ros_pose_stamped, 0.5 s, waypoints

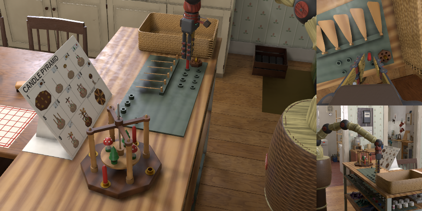R 574 -551 96, 0 1 -100, -29 -96 -1, 30. Base. Camera 365 1044 907, 18 -80 -57, -97 -23 2
pose: {position: {x: 0.5740, y: -0.5512, z: 0.0961}, orientation: {x: -0.989, y: 0.145, z: 0.000, w: 0.004}}
gripper: {position: 0.0301}
base: {forward: 0.0000, left: 0.0000, turn_left: 0.000}

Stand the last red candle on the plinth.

pose: {position: {x: 0.5743, y: -0.5516, z: 0.0719}, orientation: {x: -0.989, y: 0.145, z: 0.001, w: 0.001}}
base: {forward: -0.0001, left: 0.0000, turn_left: 0.000}
